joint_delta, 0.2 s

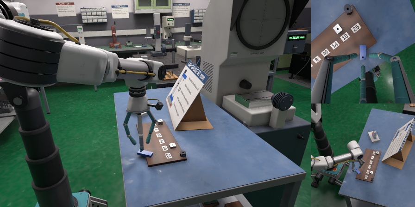R joints 75 54 -96 101 -103 74 22, 463 -219 58, 0 0 -100, -89 -46 0, 43, tips 0 -28 200, 24 14 200, -24 14 199. Torso joints 485. Base. Camera 422 -883 498, 14 91 -38, 99 -17 -3

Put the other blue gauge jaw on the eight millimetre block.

R475489493480482474498499t500500500i500500500m500500500 B500500500
